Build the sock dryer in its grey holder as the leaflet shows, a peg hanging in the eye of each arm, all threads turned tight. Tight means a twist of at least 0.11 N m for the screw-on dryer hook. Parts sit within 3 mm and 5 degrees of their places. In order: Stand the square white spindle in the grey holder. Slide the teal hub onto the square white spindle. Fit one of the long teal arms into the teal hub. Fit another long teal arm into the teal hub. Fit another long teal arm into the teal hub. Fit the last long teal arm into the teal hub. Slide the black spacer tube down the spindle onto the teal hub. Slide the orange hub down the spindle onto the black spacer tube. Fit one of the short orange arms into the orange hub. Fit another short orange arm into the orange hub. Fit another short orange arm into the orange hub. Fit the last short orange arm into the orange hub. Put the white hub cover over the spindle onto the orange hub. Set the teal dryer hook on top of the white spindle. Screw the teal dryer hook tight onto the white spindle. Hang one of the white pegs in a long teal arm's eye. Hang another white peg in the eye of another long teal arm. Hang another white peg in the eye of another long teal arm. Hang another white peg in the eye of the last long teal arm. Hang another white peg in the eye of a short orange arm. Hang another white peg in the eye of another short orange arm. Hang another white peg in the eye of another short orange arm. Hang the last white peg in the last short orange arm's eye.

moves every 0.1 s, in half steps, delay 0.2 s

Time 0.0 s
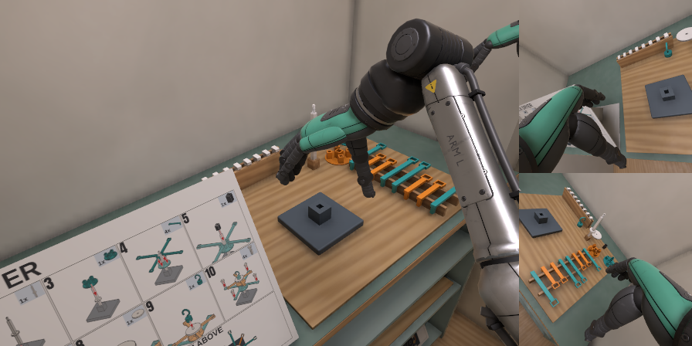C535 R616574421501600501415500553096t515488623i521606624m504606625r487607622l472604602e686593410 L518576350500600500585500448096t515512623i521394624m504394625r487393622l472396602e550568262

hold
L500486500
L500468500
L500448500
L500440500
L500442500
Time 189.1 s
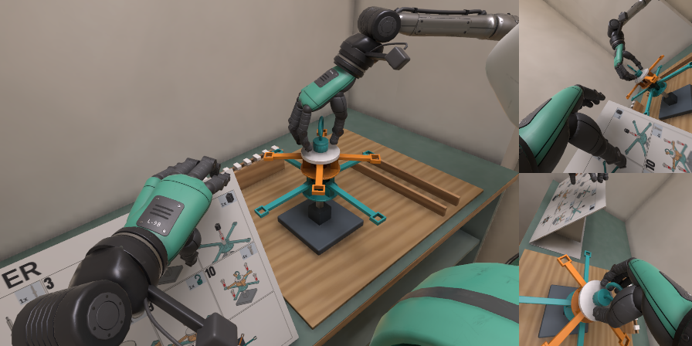C535 R521583391501600501408501461038t514520625i522573625m503573625r488573622l472575609e624550401 L474575333501574567463563432096t515512623i521394624m504394625r487393622l472396602e487613232

R500500500498374499500
R500500500498374499500e381498479
R501498498498382499500
R503498499498406499500
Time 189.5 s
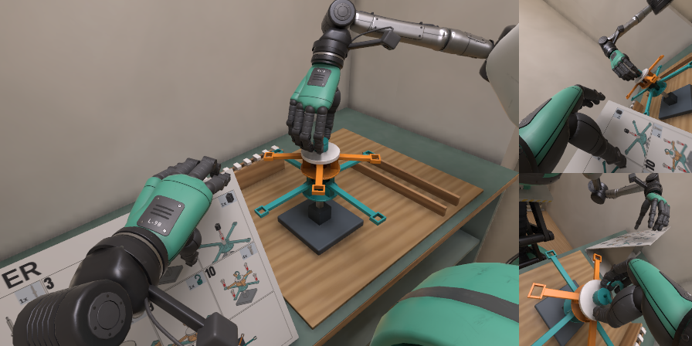C535 R522583391500600500470500405038t514520625i522573625m503573625r488573622l472575609e604555400 L474575333501574567463563431096t515512623i521394624m504394625r487393622l472396602e486613232

R503500499499426497500e430488470
R503500499501436496500e446456466
R502498501501446498500e459432464
R502498501501468498500
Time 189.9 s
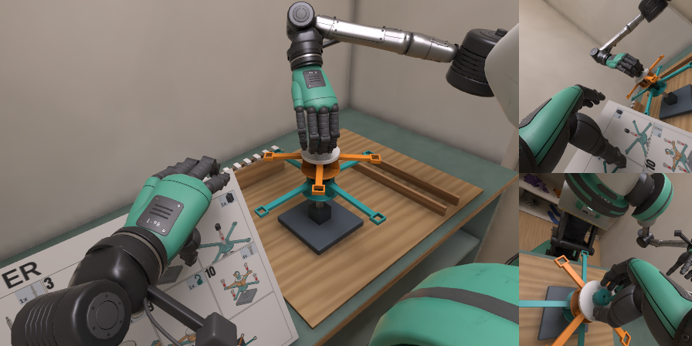C535 R522583391500600499527499404038t514520625i522573625m503573625r488573622l472575609e589551394 L474575332501574567463563431096t515512623i521394624m504394625r487393622l472396602e486613232

hold
hold
hold
Rt501504499i499499500r500499500
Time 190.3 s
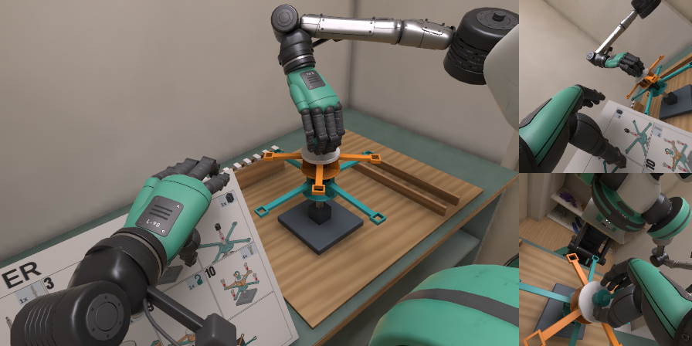C535 R522583391501600499540499409038t514520625i522573625m504573625r488573622l472575609e586545391 L474575332501574567463563432096t515512623i521394624m504394625r487393622l472396602e486613232

Rt501507499i499495500m500496500r500495500l500496500
R498500499500502500500t501507500
Rt500504500i500495500m500496500r500495500l500496500
R500498500500504500500t500503500i500495500m500496500r500495500l500495500
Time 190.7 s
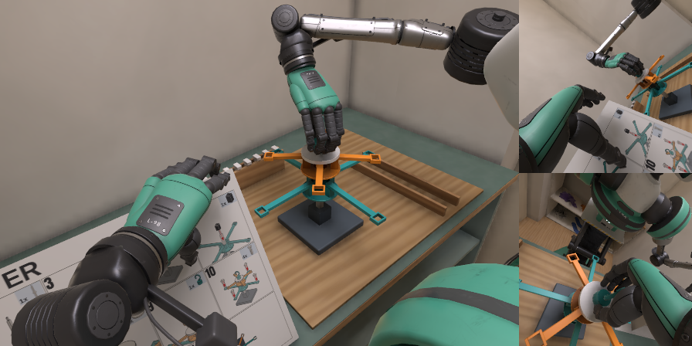C535 R522583391501600499540499408029t515526624i521569625m504570625r488570622l472573609e586545391 L474575332501574567463563432096t515512623i521394624m504394625r487393622l472396602e486613232

R502498501500506500500t500499500i500497500m500496500r500495500l500495500
R502498501500514500500i500500499m500495500r500495500l500495500e513492504
R500500500500528500500i500501500m501495500r500495500l500494500
R499500497502562501500t500504499i500497499m501500500
